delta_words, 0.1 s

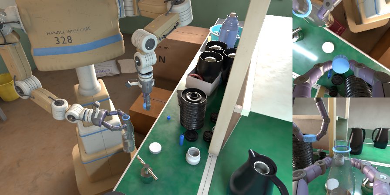R -105 651 629, 98 5 -19, -19 0 -98, 34, tips 0 -25 146, 0 25 146. L -11 619 702, 0 100 0, -18 0 98, 25, tips 0 20 145, 0 -22 146. Camera 861, -1 63 77, 100 2 0

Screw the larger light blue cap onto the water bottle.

R right 0 close 15t500521492i500469487 L left 25 up 27 near 31 ccw 5 close 15t500478490i500533483
